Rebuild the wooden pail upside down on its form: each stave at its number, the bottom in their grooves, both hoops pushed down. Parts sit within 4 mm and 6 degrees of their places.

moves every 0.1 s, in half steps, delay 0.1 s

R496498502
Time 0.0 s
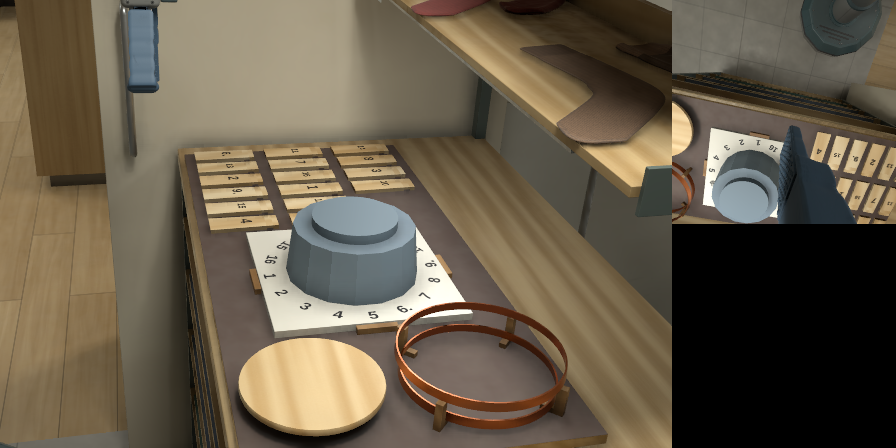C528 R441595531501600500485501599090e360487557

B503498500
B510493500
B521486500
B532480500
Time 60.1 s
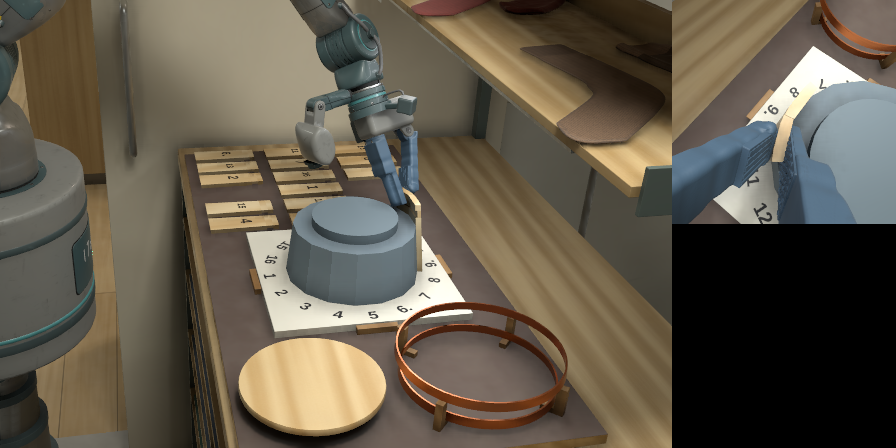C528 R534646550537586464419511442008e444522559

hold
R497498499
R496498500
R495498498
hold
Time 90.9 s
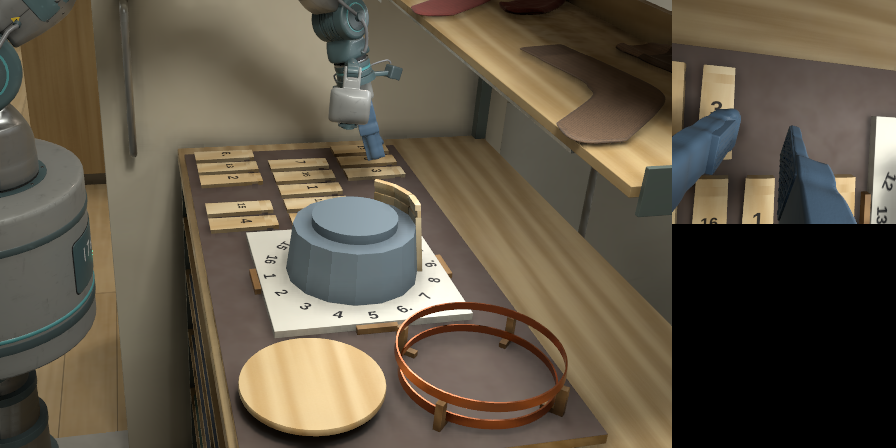C528 R527655618533594492503491400040e443531583

R507532605498474484500
R506530602500476485500
R504526581500482489500
R502518556501488493500
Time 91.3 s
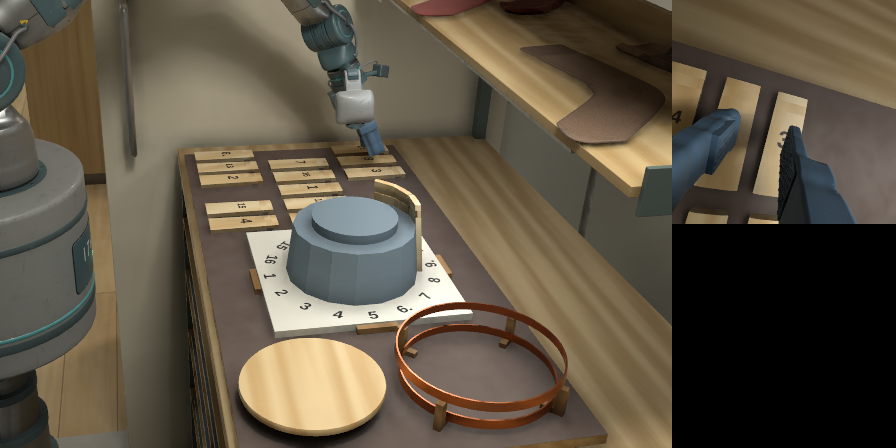C528 R529662640543590497519488403040e443541596

R500508526
R500500506501496497500
hold
hold
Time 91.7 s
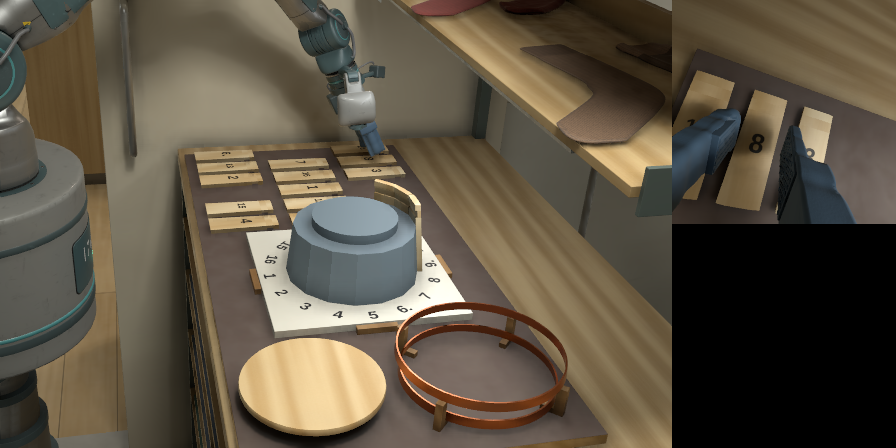C528 R529664645545589498523487404040e443545600

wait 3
R498496496
R498496494
hold
R498496496
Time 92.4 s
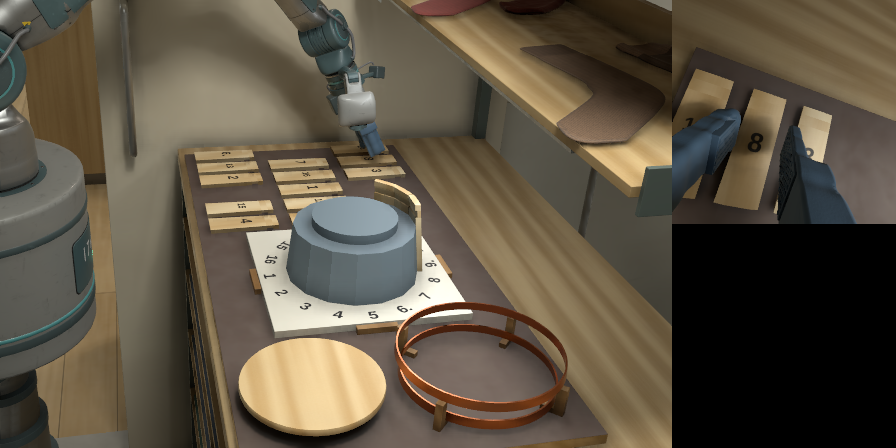C528 R529664645545589499523487404040e443545599

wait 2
R498490501504502494466
R493484505507504486500
R489482511511504480500
R485486515513504479500
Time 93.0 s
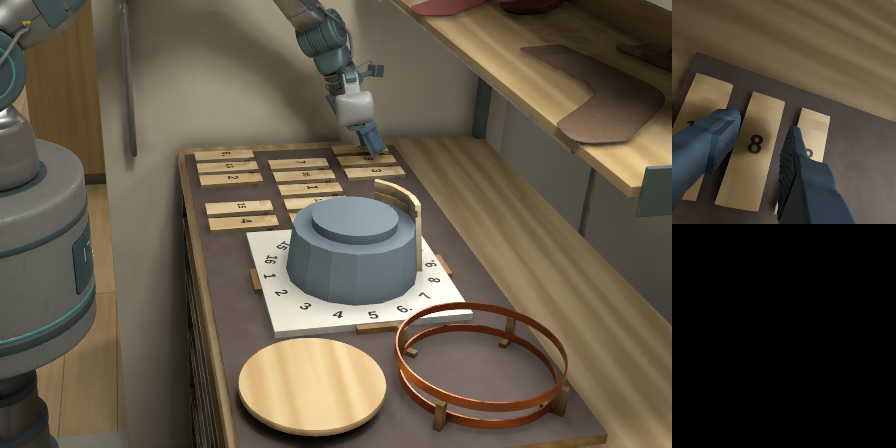C528 R529663645549587500521488403039e442543599

R485490515514502481500
R483490516515500485500
R483490516518498486500
R483492516519498488500
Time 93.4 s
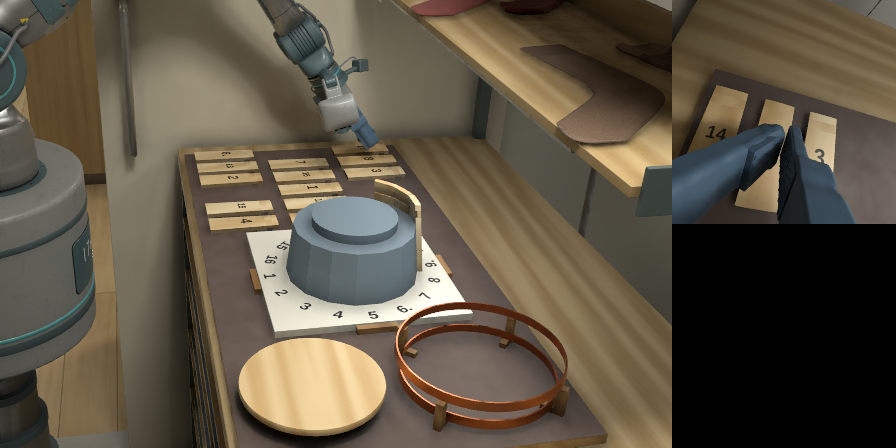C528 R526661649559580507519495402003e438540600

R485494517518496490500
R485496517517494493500
R488502512516496496500
R492504508512498497500
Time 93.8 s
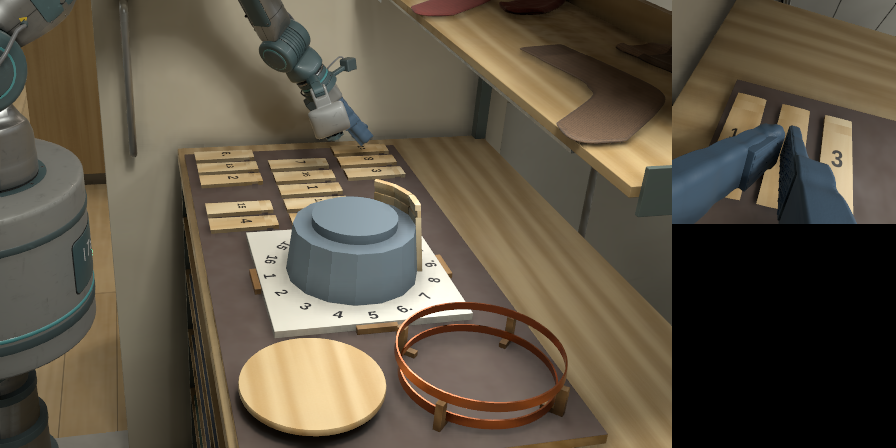C528 R523660653564575518521505402003e437538600

R497504503
hold
hold
hold
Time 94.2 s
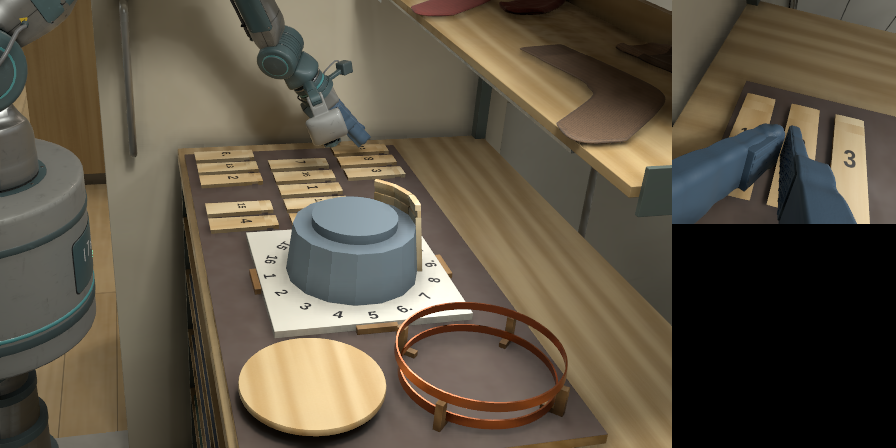C528 R522662654565573522522510403003e437538601

R493512509
R491528521
R491534519
R496524506
R498512496
